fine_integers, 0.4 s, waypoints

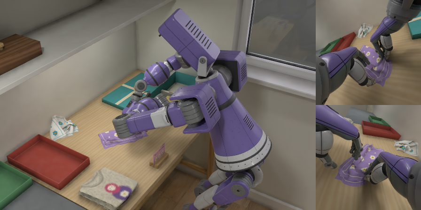R 500 -34 24, -29 10 -95, 48 87 -6, 0, tips 14 40 124, 22 51 126, 4 51 124, -12 47 122. L 431 9 53, 6 -4 -100, -88 -48 -3, 51, tips 15 -14 124, 21 -79 125, 4 -80 126, -13 -80 121. Base. Camera -444 1368 1281, 41 -73 -55, -87 -49 0
49982,-3430,2353,-7190,-27362,-261,0,1389,3985,12397,2247,5070,12578,411,5115,12436,-1230,4733,12200,43103,903,5321,26940,-15995,1163,5053,1490,-1416,12438,2079,-7948,12550,434,-7990,12558,-1290,-8025,12137,0,0,0

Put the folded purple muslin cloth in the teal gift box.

49968,-3403,2583,-7209,-26284,777,0,1964,7124,10782,1850,3073,11615,467,4380,12086,-1231,4727,12201,42946,316,4162,28489,-13397,932,5052,1478,-1476,12436,2082,-7928,12549,437,-7996,12554,-1293,-8005,12134,-6,1,0
